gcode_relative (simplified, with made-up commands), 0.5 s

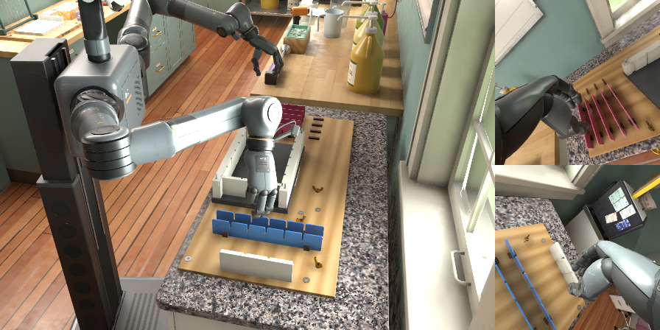R 489 -355 177, -20 14 -97, 16 -97 -18, 24, tips 17 26 123, 25 67 125, 6 67 124, -13 40 66. L 520 364 215, 0 0 -100, -100 10 0, 39, tips 17 -19 123, 26 -74 125, 6 -74 124, -15 -74 121. Base. Camera 474 -1245 874, -1 84 -55, 100 2 0

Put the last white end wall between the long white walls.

T1 G91 G1 X0.2 Y-42.6 Z15.4 A-7.3 B-9.3 C-18.1 S24.4
